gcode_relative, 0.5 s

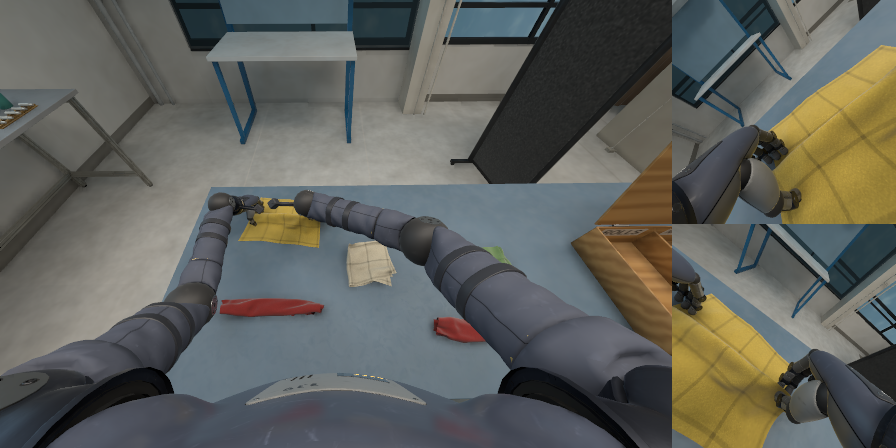R 621 87 66, 0 0 -100, 100 -4 0, 0, tips 17 44 122, 22 58 125, 4 58 125, -13 53 122, -28 55 109. L 662 309 15, 1 0 -100, -99 15 -1, 51, tips 15 -14 124, 21 -81 125, 4 -81 125, -13 -81 122, -27 -84 109. Base. Head 0 54. Camera 123 0 715, 58 0 -81, 0 -100 0

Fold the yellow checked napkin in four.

T2 G91 G1 X-3.4 Y0.5 Z-0.3 A0.0 B0.4 C0.0 S76.0
T2 M100 (thumb) -0.4 11.1 -0.1
T2 M100 (index) 0.1 -6.7 0.1
T2 M100 (middle) -0.1 -9.4 -0.1
T2 M100 (ring) -0.1 -6.7 0.0
T2 M100 (little) 0.3 -4.6 -0.5
